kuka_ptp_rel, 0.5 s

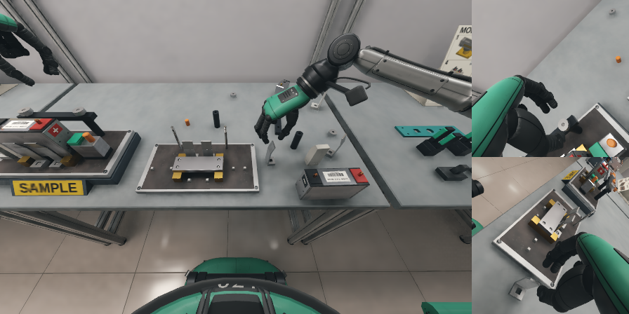R joints 91 53 -80 104 115 -71 -51, 450 -105 122, 0 -1 -100, -13 99 -1, 27, tips 15 26 124, 23 68 126, 6 67 125, -10 40 66, -21 39 60. L joints 72 81 -35 97 88 -84 3, 494 437 274, 0 0 -100, -98 17 0, 36, tips 15 -21 124, 24 -72 125, 7 -72 126, -10 -40 66, -22 -39 59. Torso joints 240. Base. Head 0 45. Camera 136 0 435, 61 0 -79, 0 -100 0

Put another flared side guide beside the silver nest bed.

R: PTP_REL {A1 -4.17, A2 0.62, A3 -1.12, A4 0.49, A5 -2.75, A6 4.22, A7 -0.90}
R: GRIP(26.6)
L: GRIP(36.6)
